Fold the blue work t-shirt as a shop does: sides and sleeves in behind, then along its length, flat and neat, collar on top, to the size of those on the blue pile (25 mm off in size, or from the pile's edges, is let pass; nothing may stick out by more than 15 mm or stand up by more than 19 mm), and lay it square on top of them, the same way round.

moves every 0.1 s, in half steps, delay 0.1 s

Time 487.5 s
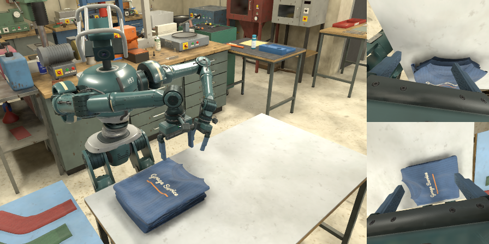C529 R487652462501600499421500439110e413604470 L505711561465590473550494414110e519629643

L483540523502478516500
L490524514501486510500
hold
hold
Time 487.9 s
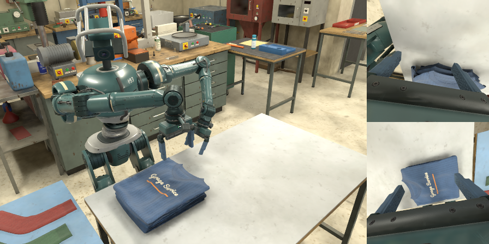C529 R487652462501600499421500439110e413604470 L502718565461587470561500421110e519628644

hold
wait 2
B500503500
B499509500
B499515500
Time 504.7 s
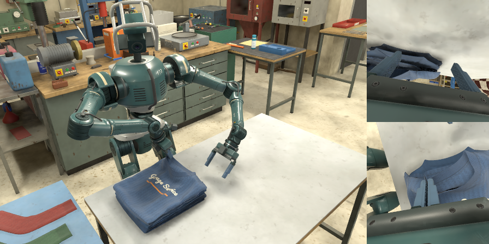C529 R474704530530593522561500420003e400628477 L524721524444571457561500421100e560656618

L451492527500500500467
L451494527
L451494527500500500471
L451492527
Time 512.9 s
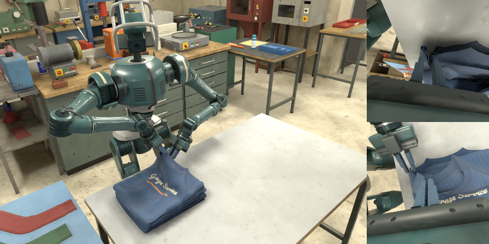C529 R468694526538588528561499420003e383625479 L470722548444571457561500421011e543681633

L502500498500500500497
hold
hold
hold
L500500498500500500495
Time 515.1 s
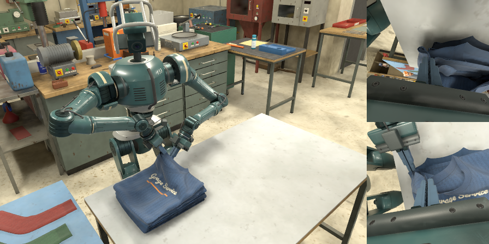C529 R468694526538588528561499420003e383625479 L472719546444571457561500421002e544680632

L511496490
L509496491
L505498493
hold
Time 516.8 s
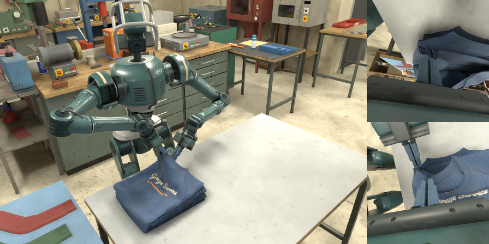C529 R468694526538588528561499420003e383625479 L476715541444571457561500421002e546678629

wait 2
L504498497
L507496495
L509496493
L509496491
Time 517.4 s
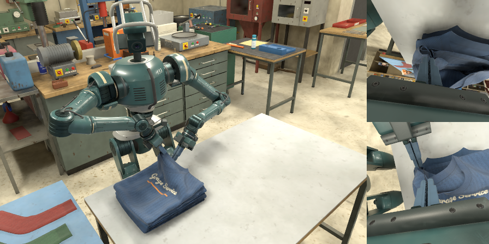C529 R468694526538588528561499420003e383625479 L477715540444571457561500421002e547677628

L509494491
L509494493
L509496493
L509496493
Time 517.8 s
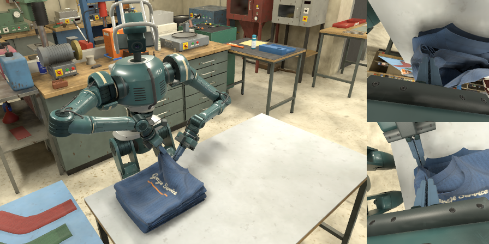C529 R468694526538588528561499420003e383625479 L479714539444571457561500421002e547677627

hold
hold
L500500500
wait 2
L494500503
L489498506
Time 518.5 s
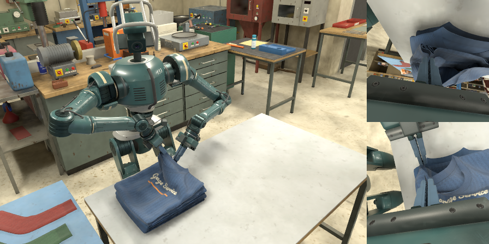C529 R468694526538588528561499420003e383625479 L480713538444571457561500421002e547677627

L485498506
L485498508
L487500510
L487504510
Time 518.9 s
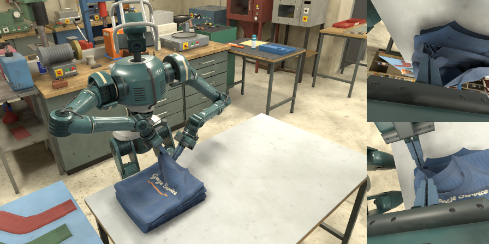C529 R468694526538588528561499420003e383625479 L477713540444571457561500421002e547678627

L487506510
L486504512
L488504512
L489504510
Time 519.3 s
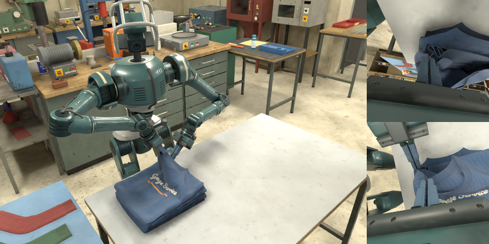C529 R468694526538588528561499420003e383625479 L474714542444571457561500421002e545679629

L493502507
hold
hold
hold
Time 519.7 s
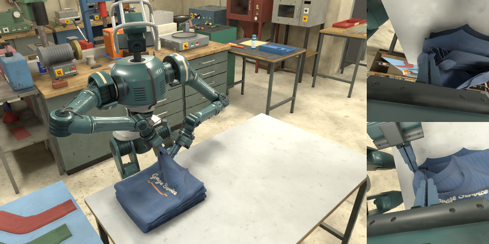C529 R468694526538588528561499420003e383625479 L473714543444571457561500421002e545679629

hold
L507500493502500502500
L516498488507500505500
L520496485507500507500e514486484
L518496485507500505500
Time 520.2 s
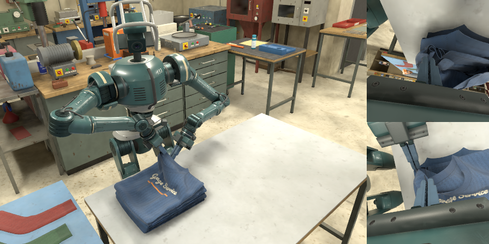C529 R468694526538588528561499420003e383625479 L476714541442571460561505421002e547678627

L518496487507500505500
L518496487507500507500
L516500488509500507500
L512504488511500506500
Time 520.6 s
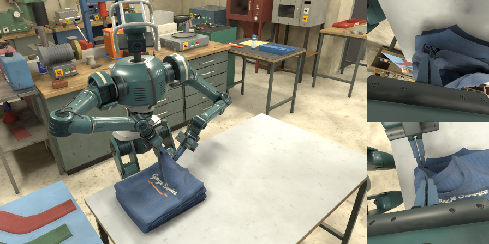C529 R468694526538588528561499420003e383625479 L479713538439570464561512421002e548676625

L512506488511500508500
L512506488511500508500
L513508490511500508500
L513508490509500509500
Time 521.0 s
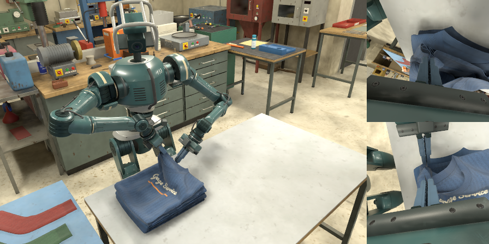C529 R468694526538588528561499420003e383625479 L482715536435569470559523423002e548676621

L509508493509500509500
L505508495509500507500
L505510495509500507500
L505510495509500507500
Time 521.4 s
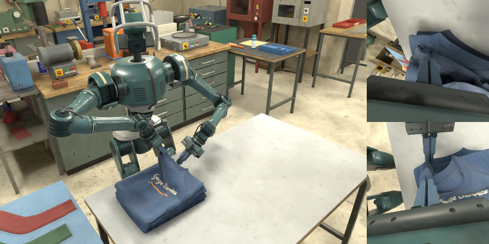C529 R468694526538588528561499420003e383625479 L483717534431567475558531425002e547677619

L504510497509500507500
L504510497507500505500
L502506498505500503500
hold
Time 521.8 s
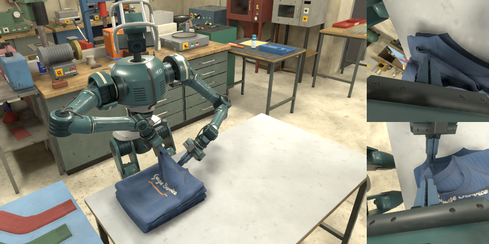C529 R468694526538588528561499420003e383625479 L484719534428566478556537426002e546678617

hold
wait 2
L500500500500500500512
L502498502500500500513
L511492506498500498500
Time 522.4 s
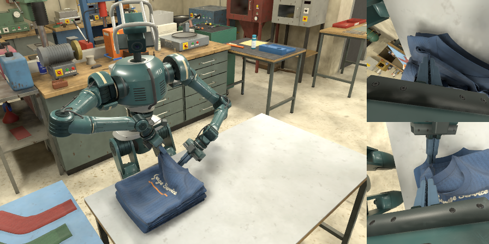C529 R468694526538588528561499420003e383625479 L484719534428566478557537427010e546678617

L520484509
L522480511497500496500
L522482513495500497513
L517488522495500495500
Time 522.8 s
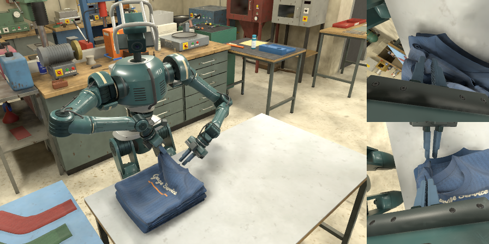C529 R468694526538588528561499420003e383625479 L488715536429567477557535426019e549675621

L513492532493502491516
L511494535492502487500
L511496535492502487518
L507502535492502487500
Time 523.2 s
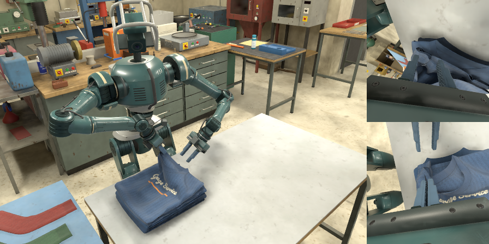C529 R468694526538588528561499420003e383625479 L491713542434571473559526424044e552671629

L503506534492500487521
L503506534490500487500
L503506534490502485521
L501508534492502485500
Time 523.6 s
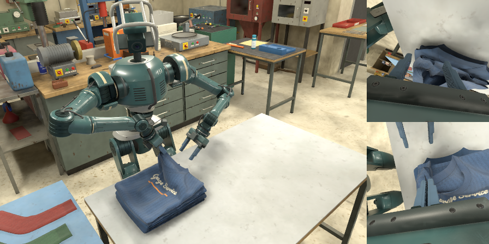C529 R468694526538588528561499420003e383625479 L492714550441575469561515422074e553668638

L501508534492500487521
L503506534492500487500
L503504532492500487500
L501504520495500491500
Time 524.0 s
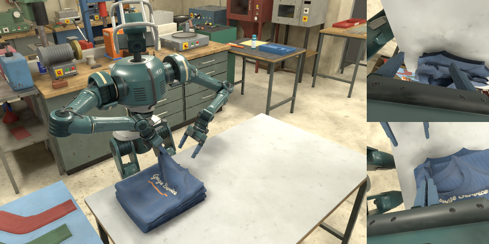C529 R468694526538588528561499420003e383625479 L493716557449578464561503421100e553665646

hold
hold
hold
R501502508498500502500 L504500501
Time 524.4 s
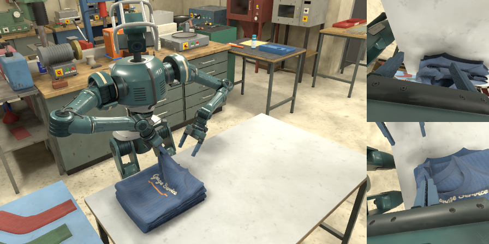C529 R468694526538588528561499420003e383625479 L493716559452579463561500421100e552664647

R504504516497500505500 L507500505500500500503
R505506520497500505500 L511502506
R505506520497500505500 L513502508
R505506520497500505500 L513502508502500498500
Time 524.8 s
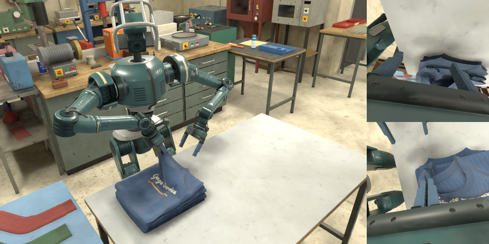C529 R469695530535590526561499420003e388625478 L495716560452579463561500421103e553662648

R507506517497500505500 L513500508502500498503
R508512515495500507500 L515500508
R512518514495500507500 L516502510
R514522514495500507500 L516502510502500498500
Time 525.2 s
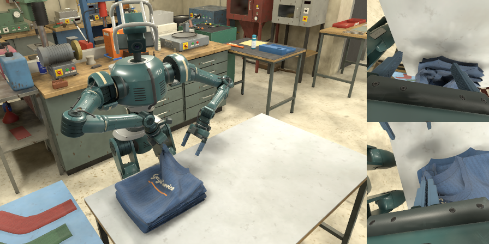C529 R471698533531592523561499421003e397626477 L498717562453580463561500421106e553660650

R514522514495500507500 L516502510502500498503
R514520514495500507500 L513502508
R512520514493500507500 L513502508
R512520512493500507500 L511502508502500500500
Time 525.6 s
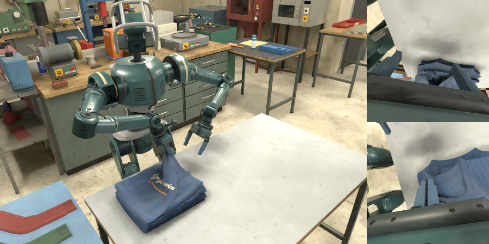C529 R474703536526595518561499421003e407628478 L501717564453581464561500421109e554657653

R512520512495500507500 L509502507
R507512509
R502504502
hold
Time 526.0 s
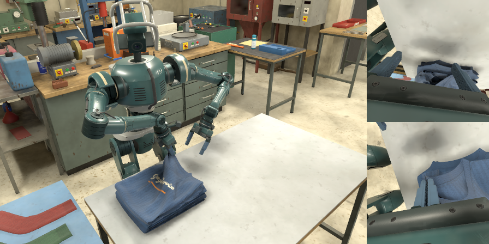C529 R476705538523596516561499421003e412629479 L503717565454581464561500421109e554656653

R500500500
hold
R500500500500500502500
hold
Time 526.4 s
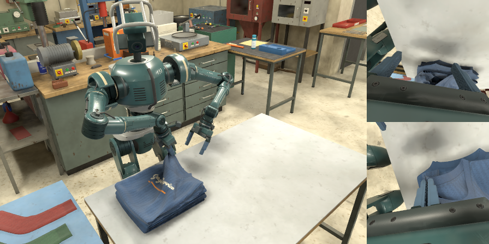C529 R475705538522596516561499420003e413629479 L502717565454581464561500421109e554656653

R500500500500500500500 L498498498
R502498498502500498500 L491496493496500503500
R503498495503500495500 L484494488495500507500
R505498493503500495500 L475492483493500509500
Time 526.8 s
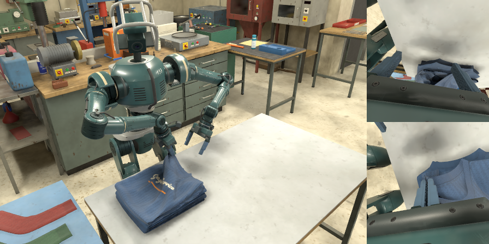C529 R476705537524596517561499420003e411629479 L501717564452579463561500421109e554657653

R507496491505500493500 L471490480492500511500
R509496491505500493500e481496497 L469490480490500512500e499510490
R508496489505500493500 L469490478490500514500
R508496489505500493500 L466488477488502514500
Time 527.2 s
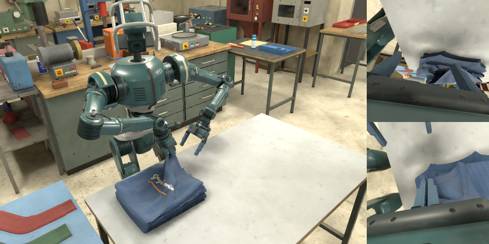C529 R477704535528594521561499420003e408629478 L494714559445572458561500421109e553660650

R508496489507500491500 L464488477488500514500
R508496489507500491500 L464488477490500514500
R509496491505500493500 L467488479490500514500
R509496491505500493500 L469490478490500514500
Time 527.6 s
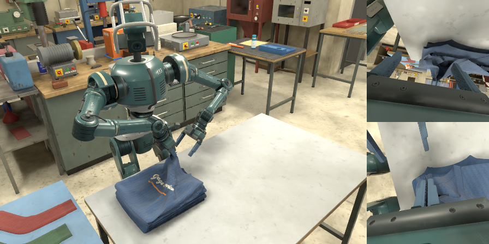C529 R479704533534591525560499420003e403630478 L486712554438562452561500421109e551665648

R507496491505500493500 L471490480492500511500
R505496493505500495500 L475492483491500509500
R505498495504500497500 L480494489493500507500
R504498497502500498500 L491496495497500505500
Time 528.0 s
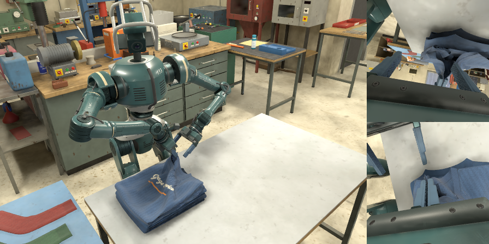C529 R481703531537589528560499420003e400631478 L481710551433554449561500421109e549669646

L498498498
hold
hold
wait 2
L494500489
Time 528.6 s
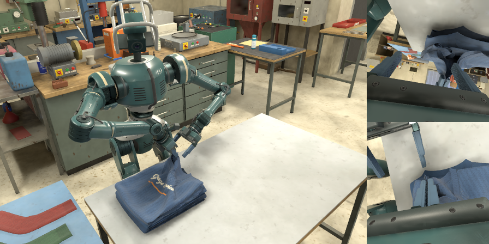C529 R481703531538588528560499420003e400631478 L481710550433553448561500421109e549669646

L491498479
L488498475
L488498475
L482502476
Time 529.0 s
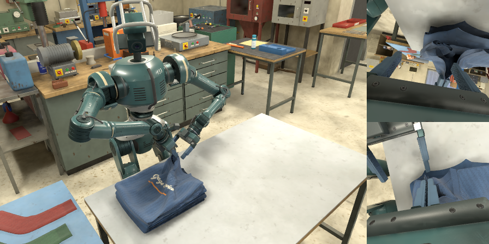C529 R481703531538588528560499420003e400631478 L478709545433553448561500421109e548673641

L479506479
L475508481
L475508481
L475508481e490518473
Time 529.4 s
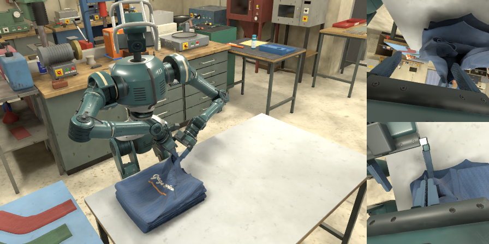C529 R481703531538588528560499420003e400631478 L473711541433553449561500421109e545678636

R500502500 L475508483
R500504502 L481504495
R503506504 L484504512
R505508505 L487504520
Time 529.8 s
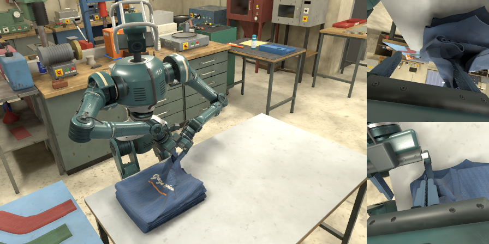C529 R481703531538588528560499420003e400631478 L468712540433553449561500421109e543681633

R505508505 L487504520
R505508503 L486502518
R503508504 L486502518
R503508506 L487504520
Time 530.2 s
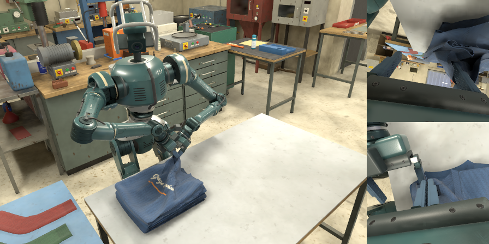C529 R482705532538588528560499420003e402633478 L466713544433553448561500421109e542682637

R505508503 L486504518
L494502511
hold
R500500500 L500500500
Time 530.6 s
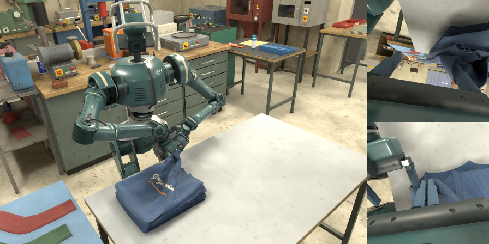C529 R482706533538588528560499420003e403634478 L464713547433553448561500421109e541682639

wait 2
R503506504 L499502504
R505510505 L496504511
R505512507498498502500 L494504513
R505512505 L494504513
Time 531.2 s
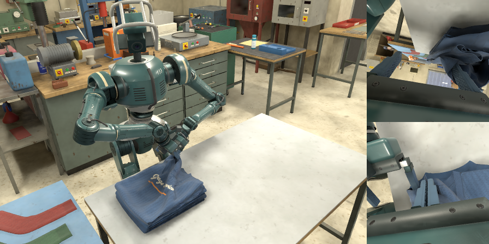C529 R483708534538588528560499420003e405635478 L463714548433553448561500421109e541682640

R505514505498500502500 L494504513
R505514505 L496504513
R505514505 L496504513e503494508
R505512505498500502500 L494504513
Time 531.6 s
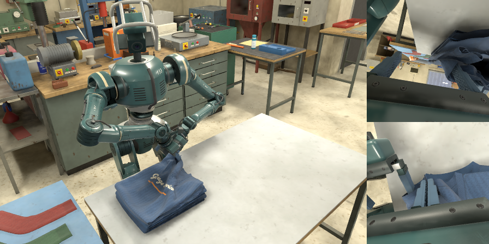C529 R484711535536589527561499421003e407637479 L462715551433553448561500421109e541681642

R505512507 L494504513
R503512508e515504504 L496504513
R503508504e506502501 L497502507
Re504500501
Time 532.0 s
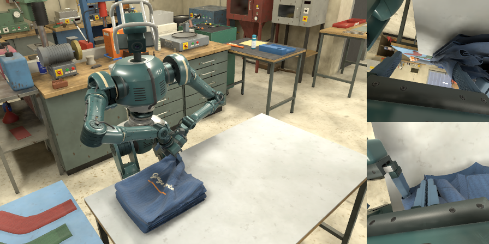C529 R485713536535590526561499421003e410637479 L461716554433553448561500421109e540681644

R500500500
hold
hold
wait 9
L509498507
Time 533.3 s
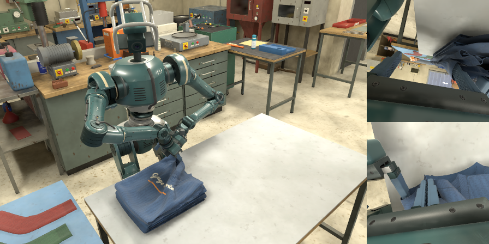C529 R485713536535590526561499421003e410637479 L461716554433553448561500421109e540681644

L518498514
L521496517
L521496517
R500502500 L525494517502500498500
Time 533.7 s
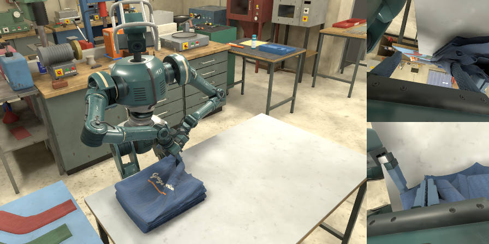C529 R485713536535590526561499421003e410637479 L465715557433553448561500421109e543676648

R502504500498500502500 L531492516
R502506500 L533492515504500497500
R502506500 L532492513503500495500
R500506500 L531494506503500493500e519472503
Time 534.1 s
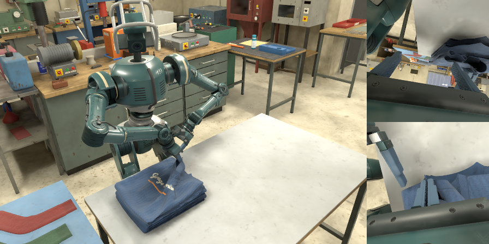C529 R485714536534590525561499421003e411638479 L472713560434556450561500421109e547670651

R502506502498500502500 L532496497505500493500
R502506502 L535498493507500493500
R502504500 L535500493505500493500
R502504500 L533498493505500493500
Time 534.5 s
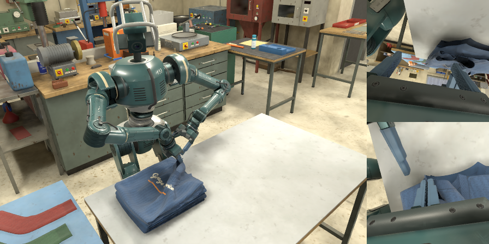C529 R486716536533591525561499421003e412638480 L480712559437561452561500421109e550666650

R502506500498500502500 L531498493505500493500
L521500495503500495500
hold
L500500500
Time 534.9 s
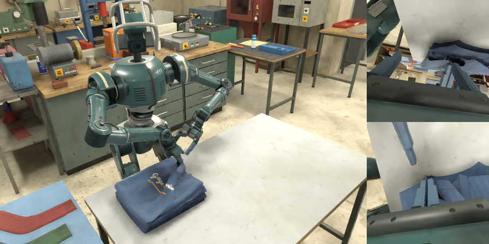C529 R486716536533591524561499421003e413639480 L484712558439565454561500421109e551664650

hold
L502498498
L516498484502500498500
L532496469
R500500500 L539494462502500498500
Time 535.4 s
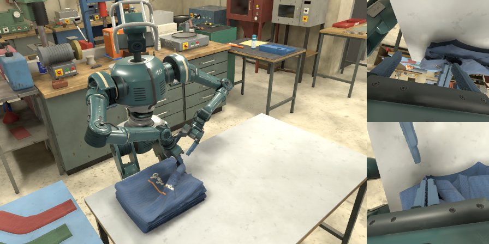C529 R486716536533591524561499421003e413639480 L487712555440566454561500421109e552664647

L541494462503500495500
L539494462503500495500
L541494462503500495500
L539494462
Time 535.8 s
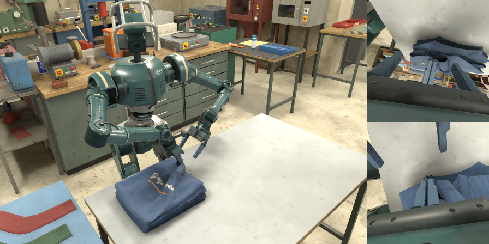C529 R486716536533591524561499421003e413639480 L496710546442568456561500420109e554665641

L539494462502500498500
L534498457503500495500
L532504453503498495500
L529506451
